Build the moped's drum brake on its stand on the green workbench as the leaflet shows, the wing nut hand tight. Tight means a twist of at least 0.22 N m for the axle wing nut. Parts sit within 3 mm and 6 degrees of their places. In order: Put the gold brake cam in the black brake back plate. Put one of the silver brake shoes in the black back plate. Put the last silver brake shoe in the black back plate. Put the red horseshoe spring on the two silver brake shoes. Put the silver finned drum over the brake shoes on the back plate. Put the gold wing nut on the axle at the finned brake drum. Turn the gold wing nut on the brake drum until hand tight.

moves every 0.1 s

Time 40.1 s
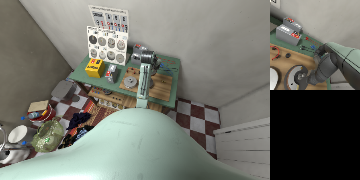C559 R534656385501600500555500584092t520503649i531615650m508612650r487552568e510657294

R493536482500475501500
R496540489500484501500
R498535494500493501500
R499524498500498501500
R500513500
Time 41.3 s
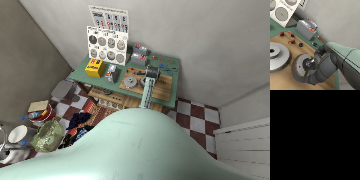C559 R532673379500600500530500595091t520503649i531615650m508612650r487552568e510664279

Re499492495
Re498491494
Re498489493
R500503500e498487492
Re498485492
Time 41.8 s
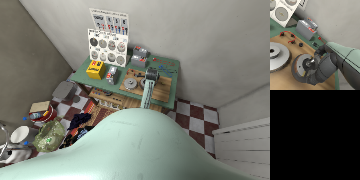C559 R532680379500600500530500595091t520503649i531615650m508612650r487552568e509665276

Re498484491
Re498483491
Re498482491
R500503500e498482491
Re498482492
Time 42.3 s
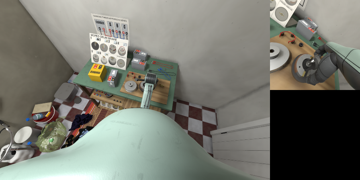C559 R532691379499600500530500595091t520503649i531615650m508612650r487552568e508666271

Re498482493
Ri498487502m501497500e498482493
Re498482494
Re498482494
Re498481495
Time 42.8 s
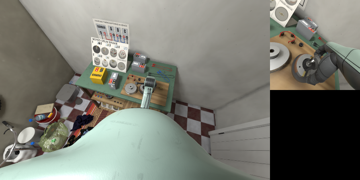C559 R532702379499600500530501595092t520503649i531616650m509612650r487552568e507667268

Re499480495
R500502500e499483496
Re499487497
Re499490497
R500501499e499492498
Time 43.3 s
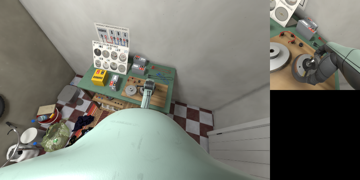C559 R532711379499600500530500595092t520503649i530616650m509612650r487552568e507667266

Re499494498
hold
hold
hold
hold
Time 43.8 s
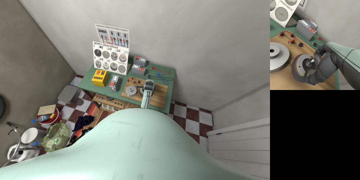C559 R532712379500600500530500595092t520503649i530616650m509612650r487552568e507667266

R499503500500500498500
R497503499499500496500
R497504499499499495500
R497504500499499495500
R497505499499500496500
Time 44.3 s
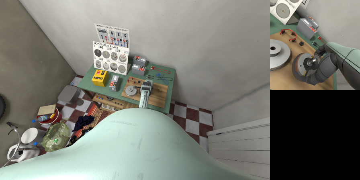C559 R531713378507600498529500596092t520503649i530616650m509612650r487552568e506667265

R497506499499500496500
R498511499
R499514500
R499514500
R498510501
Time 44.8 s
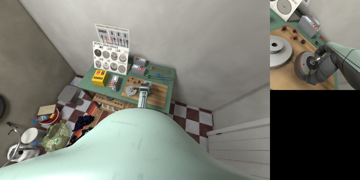C559 R530718378510600498529500596091t520503649i530616650m509612650r487552568e505667265

R497507501
R496503501
R497502500
hold
hold
Rt501508501i500493501m500498500
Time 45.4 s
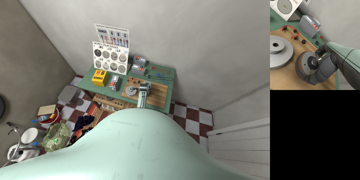C559 R529719379510599498530499595091t519504649i530616650m508612650r487552568e505667265

Rt500499500i500499500m500499500
Ri500501500m500501500
hold
Rt500499500i500501500m500501500
Ri500501500m500501500
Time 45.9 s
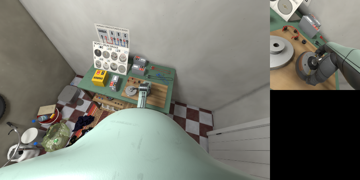C559 R529719379510600498530499596096t519501649i530618650m508614650r487552568e505667265

Rt500495500i500505500m500505500r500500501
R500503500t501493500m500506500r500498505
Ri500502500r500499506
Rt500496500m500501500r500499506
Ri500498500r500499506
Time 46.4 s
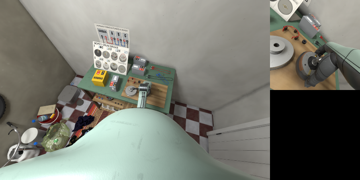C559 R529719379510600498529499596108t519493649i530622650m508620650r487551574e505667265

Rt500499500i500498500r500498505
Ri500498500r500498504
hold
hold
R500496500r500500501
R499489501500499500500
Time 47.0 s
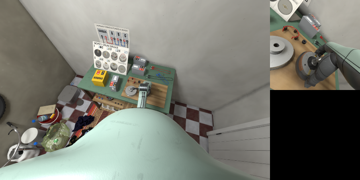C559 R529718379510600498529499596108t519493649i530619650m508619650r487548579e505667265

R494488506500495500500
R488491511500491501500t500501500i500499500m500499500
R483494516500487502500t500504500i500495500m500496500
R481497520500484502500
R479499522500483502500t500503500i501496500m500496500
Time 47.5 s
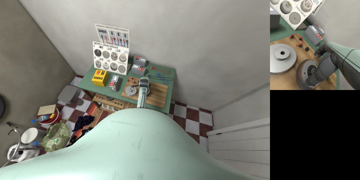C559 R522712386508600500510500599100t520496649i530615650m508616650r487548580e506666271

R479501521500483502500t500501500i501500500m500499500
R479502521500482502500t500506501i500497501m500497500r500500498
R479502521500482502500t500501500i500499500m500499500r499500500
R478502521500483502500t500503500i500498500m500498500r500500499
R478503521500483503500t500508501i500496500m500495500r500500498
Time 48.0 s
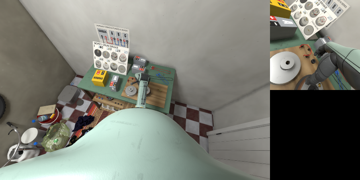C559 R510711398506600501477500597094t520500649i531612650m508614650r486548579e507662284

R478503521500482503500t500499499i500501499m500500499r500500501
R479503521499482502500m500501500
R479504522499483502500r500500502
R479505522500484502500
R481505520500484502500
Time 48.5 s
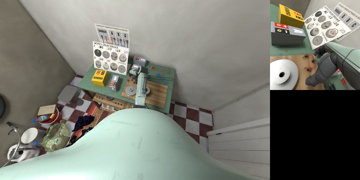C559 R498712410502600501446500584095t519499648i531613649m508614650r486548580e508654301

R483506517499486502500
R488509511499491501500
R494511505500495501500
R498508501
hold
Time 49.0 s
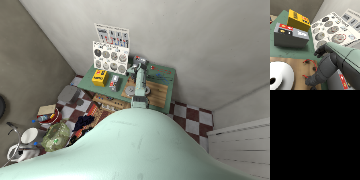C559 R492714415500600499433500574096t519499648i531613649m508614650r486548580e508646311

hold
hold
R500510501
R500517502
R501522501500501499500
